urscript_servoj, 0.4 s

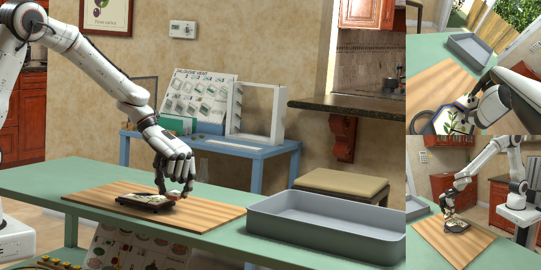R joints 0 15 111 -65 58 85, 619 -120 77, 2 -2 -100, 37 -93 3, 31, tips 21 30 177, 22 100 178, 9 65 89, -15 61 79, -31 60 72. Torso joints 463. Base. Camera -642 -1550 569, 68 71 -17, 73 -68 6
servoj([-0.0028, 0.2647, 1.9356, -1.1300, 1.0084, 1.4852])
rq_move(197)
set_thumb([0.021, 0.030, 0.177])
set_index([0.022, 0.100, 0.178])
set_middle([0.009, 0.065, 0.089])
set_ring([-0.015, 0.061, 0.079])
set_little([-0.031, 0.060, 0.072])
set_torso([0.463])
set_base([0.000, 0.000, 0.0000])

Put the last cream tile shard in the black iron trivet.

servoj([-0.1144, 0.4635, 1.6529, -1.1277, 1.5644, 1.6617])
rq_move(225)
set_thumb([0.022, 0.047, 0.173])
set_index([0.024, 0.083, 0.174])
set_middle([0.009, 0.064, 0.089])
set_little([-0.030, 0.059, 0.073])
